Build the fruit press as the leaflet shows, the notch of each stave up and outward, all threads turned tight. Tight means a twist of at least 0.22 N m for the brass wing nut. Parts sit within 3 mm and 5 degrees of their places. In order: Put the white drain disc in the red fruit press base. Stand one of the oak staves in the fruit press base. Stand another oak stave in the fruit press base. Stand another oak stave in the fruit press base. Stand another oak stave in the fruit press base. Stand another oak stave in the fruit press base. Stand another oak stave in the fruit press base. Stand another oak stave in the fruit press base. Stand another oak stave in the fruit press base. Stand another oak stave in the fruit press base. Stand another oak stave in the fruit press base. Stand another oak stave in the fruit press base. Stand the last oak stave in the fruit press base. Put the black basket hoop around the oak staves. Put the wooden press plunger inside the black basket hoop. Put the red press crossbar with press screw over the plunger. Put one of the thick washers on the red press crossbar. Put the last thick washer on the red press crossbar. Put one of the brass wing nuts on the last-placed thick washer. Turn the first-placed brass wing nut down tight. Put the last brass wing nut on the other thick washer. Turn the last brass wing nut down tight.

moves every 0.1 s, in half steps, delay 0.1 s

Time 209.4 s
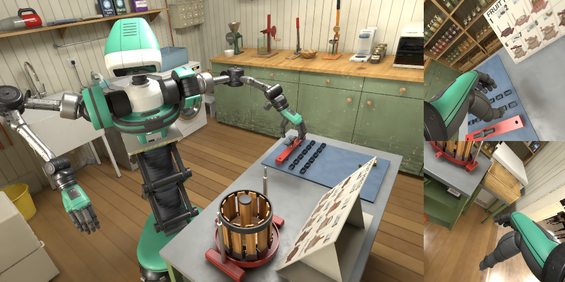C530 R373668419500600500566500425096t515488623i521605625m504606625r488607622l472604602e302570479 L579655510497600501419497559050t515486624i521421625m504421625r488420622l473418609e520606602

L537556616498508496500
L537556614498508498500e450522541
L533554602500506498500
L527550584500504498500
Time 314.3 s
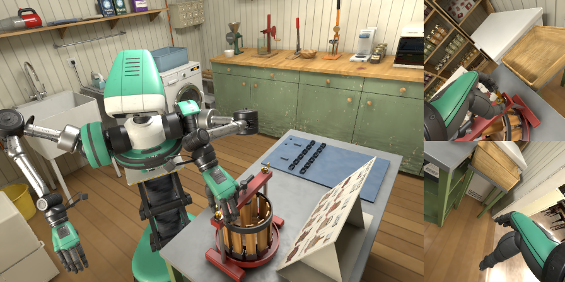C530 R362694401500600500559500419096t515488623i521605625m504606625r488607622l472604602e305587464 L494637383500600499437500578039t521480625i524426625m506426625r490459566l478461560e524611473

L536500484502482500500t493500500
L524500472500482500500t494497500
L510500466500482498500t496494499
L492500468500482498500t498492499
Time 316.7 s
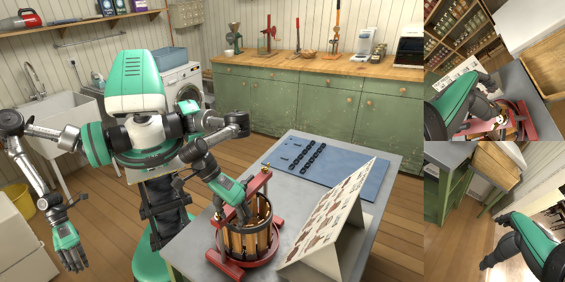C530 R363694401500600500559500419096t515488623i521605625m504606625r488607622l472604602e305587464 L498637375500600500414500550035t511476623i524426625m506426625r490459566l478461560e513609463

L464502520t506503501
L478500532t504505501
L492500538t502506501
L508500536t500506500
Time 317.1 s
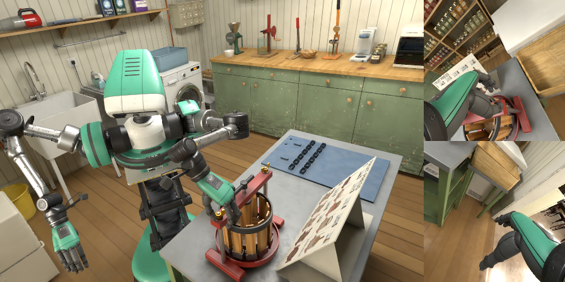C530 R362694401500600500559500419096t515488623i521605625m504606625r488607622l472604602e305587464 L492638379500600500414500550034t518475624i524426625m506426625r490459566l478461560e514609463

L522500530t498506500
L532500520t496505500e522496522
L536500508t494504500
L536498494t493501500
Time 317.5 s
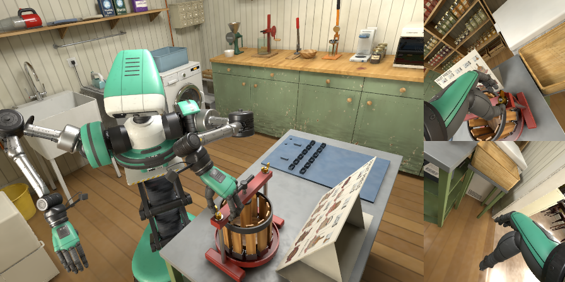C530 R362694401500600500559500419096t515488623i521605625m504606625r488607622l472604602e305587464 L497638385500600499414500550043t520484624i524426625m506426625r490459566l478461560e520610469

L534498480t493498500
L522500470t495495500
L508500464t498493500
L492500468t500492500
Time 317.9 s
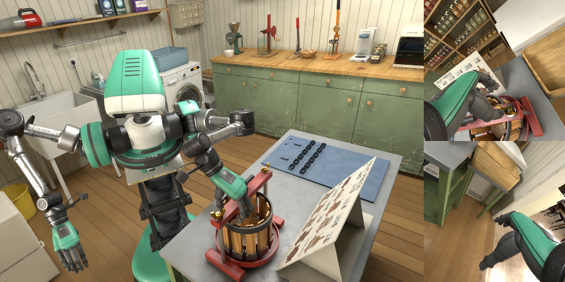C530 R362694401500600500559500419096t515488623i521605625m504606625r488607622l472604602e305587464 L502638381499600500414500550047t512488625i524426625m506426625r490459566l478461560e519610468

L480500474t503491499
L482496482t508491500
L490492488t513492500
L494478492t516493501
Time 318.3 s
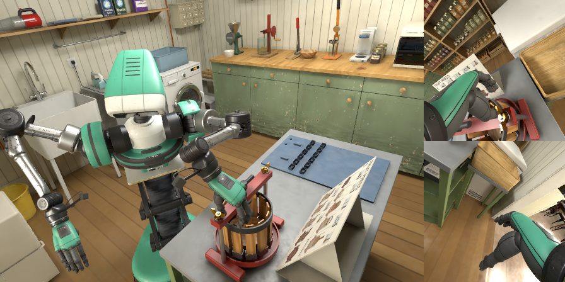C530 R363694401500600500559500419096t515488623i521605625m504606625r488607622l472604602e305587464 L500638377500600500414500551041t502482623i524426625m506426625r490459566l478461560e515610464

L492466494t515494501i500503500m500502500
L486462500t511495501i500505500m500504500
L482466506
L486478506t507498501m500501500
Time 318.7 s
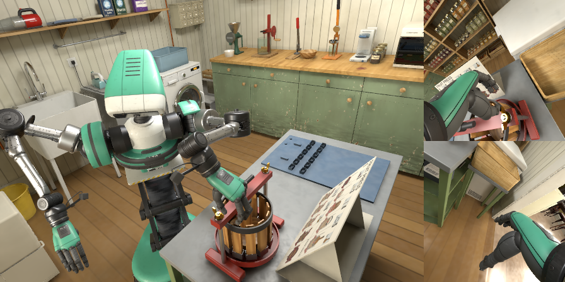C530 R362694401500600500559500419096t515488623i521605625m504606625r488607622l472604602e305587464 L499632377500600500414500551031t511475624i524430625m506428625r490459566l478461560e514607464

Lt502490498i499504499m500504499r500500498l501499498
L500498502t500501500i500500499m501501500r500501500l501500500
Li500499500
Ll500500501
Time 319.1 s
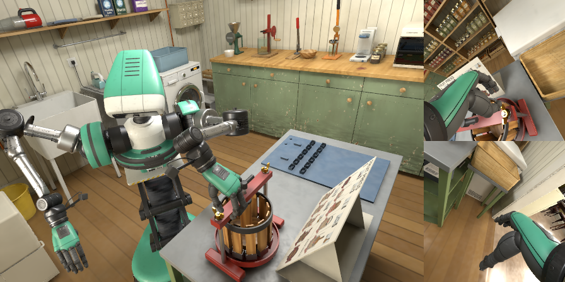C530 R362694401500600500559500419096t515488623i521605625m504606625r488607622l472604602e305587464 L498630377500600500414500550025t515472624i523432625m506431625r490460565l479461559e514606464

Lr500500501
L486500514t500499500
L464500540t501493499i500503500m499503500r500499499l500500499e514490516
L463498544t500498500i500502500m500501500r500499500l500501500e512484516
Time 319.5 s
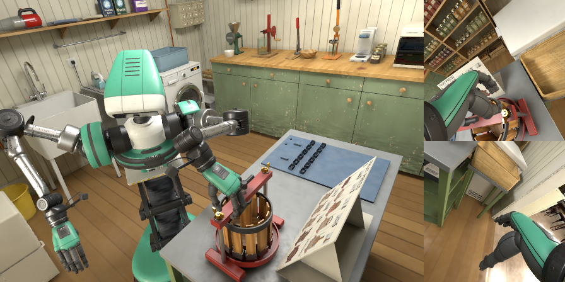C530 R362694401500600500559500419096t515488623i521605625m504606625r488607622l472604602e305587464 L496630380500600500414500550029t515475624i524431625m507430625r490460566l479461560e515606465

L480496526t500495499i500503499m500502499l500500499e506488510
Lt501488497i499506498m500506498r500500498l500499498
Lt500502501i500500501m500500501r500501500l501500500
Li500498501l500500501
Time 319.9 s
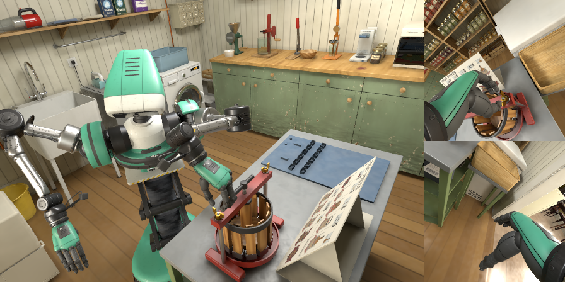C530 R362694401500600500559500419096t515488623i521605625m504606625r488607622l472604602e305587464 L492630385500600500414500550015t516465622i523436624m506435624r490459565l478460558e516604467

hold
Ll500500501
hold
L500500500500494500500
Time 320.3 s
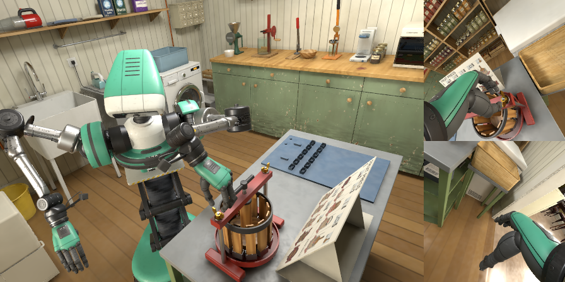C530 R362694401500600500559500419096t515488623i521605625m504606625r488607622l472604602e305587464 L492630385500600500414500550025t515473625i523433625m507432625r490460566l478461559e516604467

Re500500500 L496502500500464500500e470472486
L494502502500432500500e440444477
L494498502500422498500e426446471
L496502502500432500500e434462475
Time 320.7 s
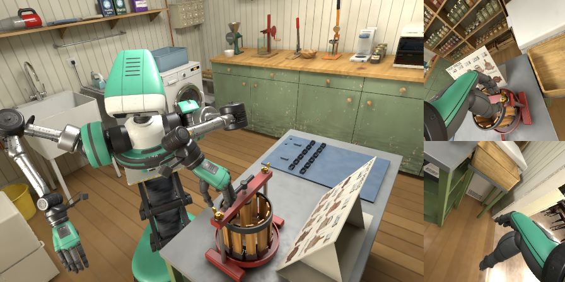C530 R362694401500600500559500419096t515488623i521605625m504606625r488607622l472604602e305587464 L491631385500600500402500520026t515473625i523433625m507432625r490460566l479461560e506596463

L500522500500460500500e462482486
L502538500t500497500i500502500m500503500e490492500
L502534500500502500500t500495499i500501500m500502499e502496504
L502516500500512500500t501487497i500505499m500506498r500499498l500500498e506488510
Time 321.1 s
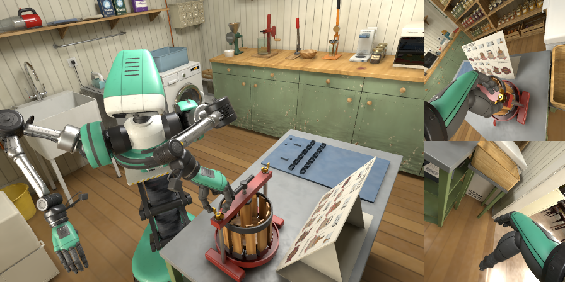C530 R362694401500600500559500419096t515488623i521605625m504606625r488607622l472604602e305587464 L491636385500600500400500495023t515472625i523434625m506434626r490460566l479461560e501593461

L502506502500532500500t500498500i501500500m500501500r500499500l501500500e520482522
L502500502500550500500t500494498i500503499m500503499r500500499l500500499
L504500502500560500500t500490497i499506499m499504499r500500497l501500497
L504500500500562500500t499491497i499506499l501500497
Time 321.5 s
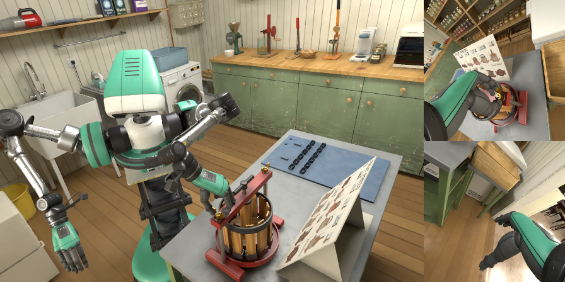C530 R362694401500600500559500419096t515488623i521605625m504606625r488607622l472604602e305587464 L491637385500600500401500516017t517467624i524434625m507437625r490460565l479461559e505591466

L504500500500562500500t497492498r500500497
L504502500500562500500t495494498i500504499m500499500r500500497l500500498
L506502500500562500500t494495499l500500498
L506502498500560500500t496496499i501504499m501498501r500500497l500500498
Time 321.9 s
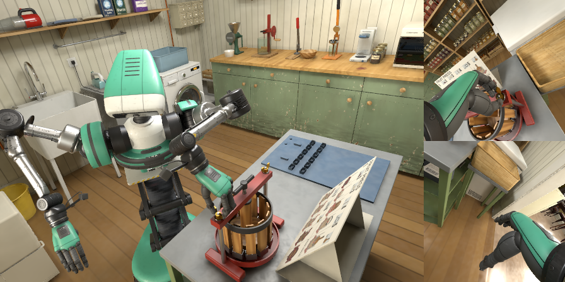C530 R362694401500600500559500419096t515488623i521605625m504606625r488607622l472604602e305587464 L492637385500600500418500558015t520468624i522434625m506440623r491460561l479461556e516592473

L506502498500546500500t495497499i501503499r499499498l500499499
L504502500500528500500r499498499
L502502498500514502500t492497499r499499501
Lt491495499i501504499
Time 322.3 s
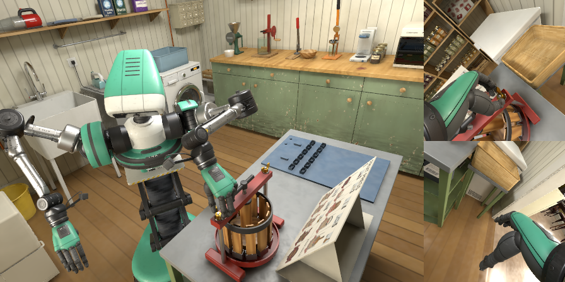C530 R362694401500600500559500419096t515488623i521605625m504606625r488607622l472604602e305587464 L493637385501600500441500581018t525469624i522434625m506439624r490459559l479460554e522595479

Lt491493498i501505499m500501499r500499500
Lt491491498m500502499r500499498l500499499
Li501505499l500499498
Lt492490498r500499498
L500502500500504500500t491491498r500499498l500499498
L500502498500522500500t491492498
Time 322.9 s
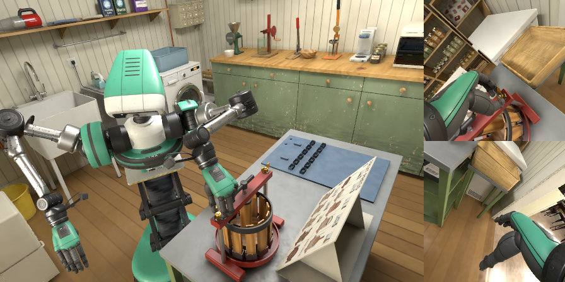C530 R362694401500600500559500419096t515488623i521605625m504606625r488607622l472604602e305587464 L493637385500600500442500582016t525469624i522435625m507440623r490458557l478459552e523596479

L502502496500540500500t491494498i501504499m500499501e518508520
L502502496500548500500t491495499m500498501r500500501l501501501
L502502496498548500500t491496499i501503499r500501502l501501502
L502502496498538500500r500501502
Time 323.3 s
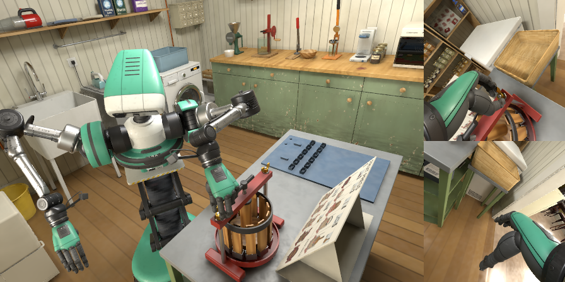C530 R362694401500600500559500419096t515488623i521605625m504606625r488607622l472604602e305587464 L493637385500600501461500592017t526469624i522435625m507439624r490457556l478458551e525597482

L500502498500528500500r500501502
L500502498500516500500t489493499i502504500m500501500r500500501
Lt488491498i502505499r500499499
Lm500502499r500499498l500500499
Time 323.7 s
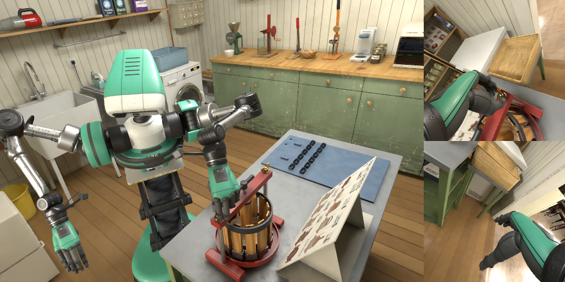C530 R362694401500600500559500419096t515488623i521605625m504606625r488607622l472604602e305588464 L493637384500600500479500598018t528470624i522435625m507439624r490458559l478459553e528600484

Lt488492498m500501500
Lt488494499i502503499m500499500
Lt488495499
L498502498500500500500t491495499i501503499r500500501l500500501
L496502500500482500500t491497500i501502500m500498501r500501502
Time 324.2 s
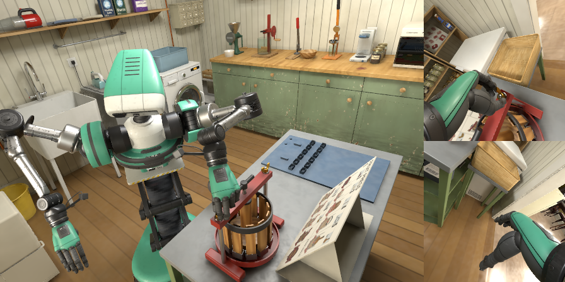C530 R362694401500600500559500419096t515488623i521605625m504606625r488607622l472604602e305588464 L493637384500600500479500598018t528470624i522435625m507439624r490458557l478459552e528600484

L494502500500460500500t491501500i501499500m500496501r500501504l501502503
L494500500500448500500t492505500i501497500m500494501r500503505l500501504e474476478
L494494500500448500500t491505500i502497500r500501506l500501503
L496470500500468500500t490504500l500500502
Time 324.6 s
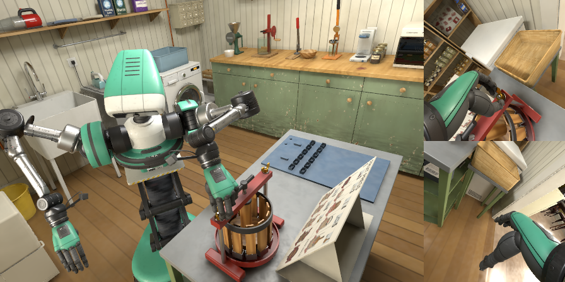C530 R362694401500600500559500419096t515488623i521605625m504606625r488607622l472604602e305587464 L492637384500600500448500585025t519473624i523433625m507433625r490460563l478460556e523596480

L498448504500488500500t494504500i502496500m500497500r500500502l501500502
L506450526t498508500i501491500m500492500r500500502
L519464552500502500500t501513500i500487500m500487500r500500501l500500502e523488544
L533466582500508500500t501516500i499485500m500484500e543496575
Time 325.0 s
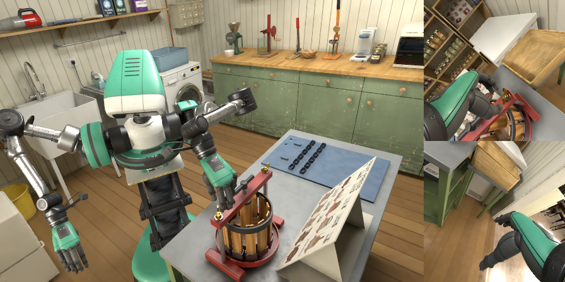C530 R362694401500600500559500419096t515488623i521605625m504606625r488607622l472604602e305587464 L494628389500600500443500582043t514482624i524424625m507425625r490460566l479461558e524593483

L541468608500510500500t501517500i499484500m500483500l500500501e553510595
L549474619502510502500t500517500i500484500m500482500e555526609
L558484623502512502500t500517499i500485500m500482500e549540615
L563496621502514502500t500514499i500486499m500485500e541554616
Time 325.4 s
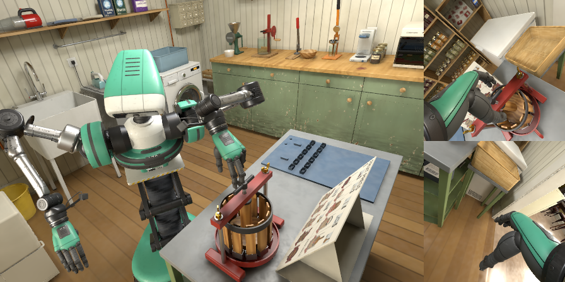C530 R362694401500600500559500419096t515488623i521605625m504606625r488607622l472604602e305587464 L503623410500600500449500586081t515501624i524405626m507405626r490460566l478461559e532595500

L567504621504512500500t500509499e533568616
L569508619504512500500e521576616
L569510619502512500500
L567506619502510500500
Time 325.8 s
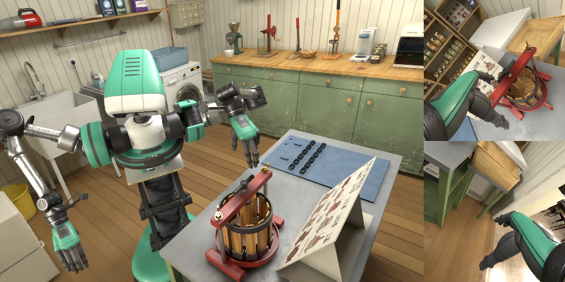C530 R362694401500600500559500419096t515488623i521605625m504606625r488607622l472604602e305587464 L519624438500600500458500591096t515512623i524394624m507393626r490460566l478461559e540614531

L565502621502506500500
L561492621
L562482623500502500500
L558472623e469544564
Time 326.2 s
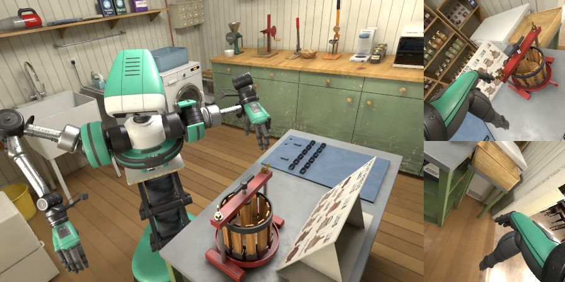C530 R362694401500600500559500419096t515488623i521605625m504606625r488607622l472604602e305587464 L533622464500600499460501592096t515512623i524394624m507393626r490460566l478461559e535630549

L553468619e469528556
L545470603e475516542
L535478582e480510530
L521488548
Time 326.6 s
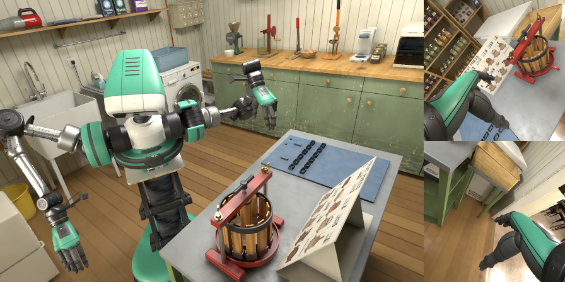C530 R362694401500600500559500419096t515488623i521605625m504606625r488607622l472604602e305587464 L542616486500600499460501592096t515512623i524394624m507393626r490460566l478461559e529635559

hold
L502498500
hold
hold
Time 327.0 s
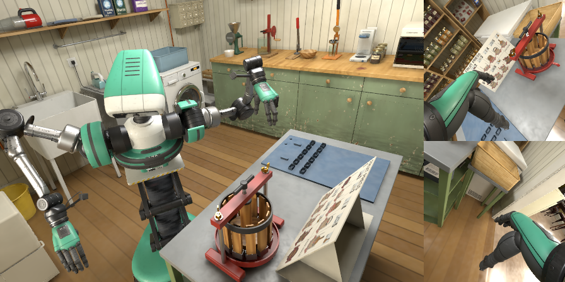C530 R362694401500600500559500419096t515488623i521605625m504606625r488607622l472604602e305587464 L543616488500600500460500592096t515512623i524394624m507393626r490460566l478461559e529635559

hold
hold
hold
hold
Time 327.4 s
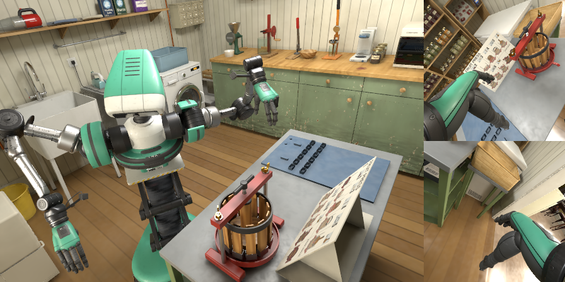C530 R362694401500600500559500419096t515488623i521605625m504606625r488607622l472604602e305587464 L543616488500600500460500592096t515512623i524394624m507393626r490460566l478461559e529635559

hold
hold
hold
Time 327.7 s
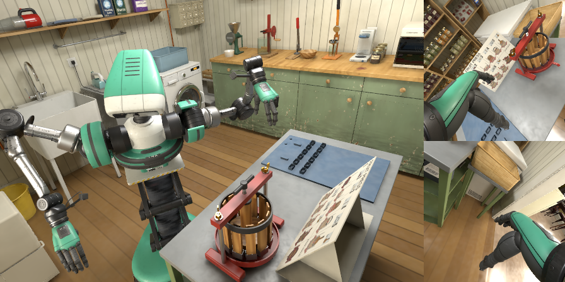C530 R362694401500600500559500419096t515488623i521605625m504606625r488607622l472604602e305587464 L543616488500600500460500592096t515512623i524394624m507393626r490460566l478461559e529635559

hold
hold
hold
hold
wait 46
done
